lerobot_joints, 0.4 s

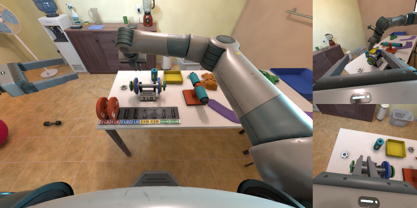R joints 94 2 -87 86 -122 89 83, 721 111 217, 59 0 -81, 0 -100 0, 17. L joints -1 58 35 131 -79 56 -17, 512 356 349, 72 -67 -16, -69 -72 -6, 128. Torso joints 664. Base. Camera 132 2 578, 64 -1 -77, -1 -100 0
{"right_j1.pos": 94.4, "right_j2.pos": 2.1, "right_j3.pos": -87.4, "right_j4.pos": 86.0, "right_j5.pos": -121.8, "right_j6.pos": 88.9, "right_j7.pos": 83.3, "right_grip.pos": 13, "left_j1.pos": -1.0, "left_j2.pos": 57.9, "left_j3.pos": 34.7, "left_j4.pos": 131.4, "left_j5.pos": -79.0, "left_j6.pos": 55.7, "left_j7.pos": -16.8, "left_grip.pos": 100, "t1.pos": 663.6, "forward.pos": 0.0, "left.pos": 0.0, "turn_left.pos": 0.0}

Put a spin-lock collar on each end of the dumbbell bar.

{"right_j1.pos": 94.7, "right_j2.pos": 1.7, "right_j3.pos": -87.3, "right_j4.pos": 86.4, "right_j5.pos": -121.8, "right_j6.pos": 89.4, "right_j7.pos": 83.8, "right_grip.pos": 13, "left_j1.pos": -1.7, "left_j2.pos": 57.2, "left_j3.pos": 36.3, "left_j4.pos": 131.5, "left_j5.pos": -78.3, "left_j6.pos": 56.5, "left_j7.pos": -17.3, "left_grip.pos": 100, "t1.pos": 663.7, "forward.pos": 72.8, "left.pos": -55.4, "turn_left.pos": 0.0}
